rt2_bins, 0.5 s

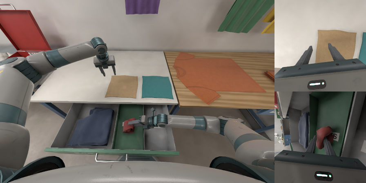R 386 46 58, 11 80 -59, -8 -59 -81, 32. L 701 220 297, 25 5 -97, 18 -98 0, 71. Base. Head 0 51. Camera 131 0 793, 62 0 -78, 0 -100 0

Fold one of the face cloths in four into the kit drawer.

0 125 106 136 117 130 128 186 128 128 128 128 128 128 113 128 128 128 128 128
